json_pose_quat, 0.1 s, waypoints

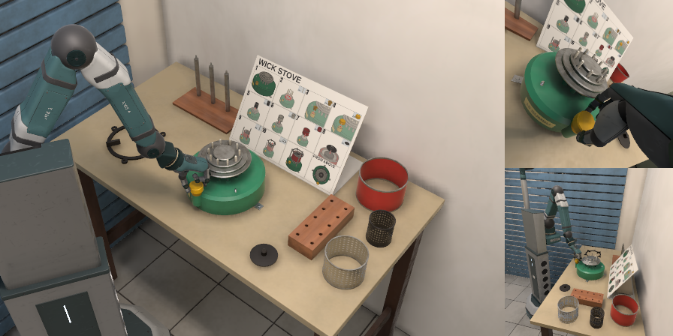R 68 -426 105, 0 0 -100, -1 -100 0, 21, tips 9 21 125, 17 71 125, 6 44 70. Base. Camera -1193 -173 1427, 68 -23 -70, -32 -95 0
{"arm": {"position": [0.068, -0.426, 0.105], "rotation": [0.002, 1.000, -0.006, -0.001], "gripper": 0.021, "thumb": [0.009, 0.021, 0.125], "index": [0.017, 0.071, 0.125], "middle": [0.006, 0.044, 0.070]}, "base": [0.000, 0.000, 0.000]}

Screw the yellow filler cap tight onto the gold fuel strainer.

{"arm": {"position": [0.068, -0.425, 0.106], "rotation": [0.001, 1.000, -0.008, -0.003], "gripper": 0.008, "thumb": [0.014, 0.020, 0.125], "index": [0.014, 0.073, 0.125]}}
